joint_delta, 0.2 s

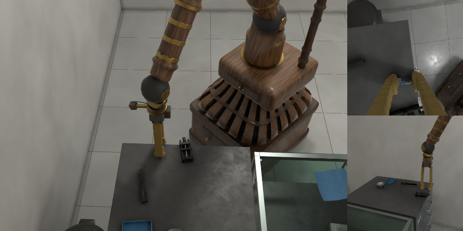R joints -8 31 114 1 35 -128, 774 111 25, 1 1 -100, -70 -71 -1, 36. Camera 1306 829 1281, -41 -49 -77, -75 67 -2

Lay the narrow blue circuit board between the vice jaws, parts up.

R506498509492499501499
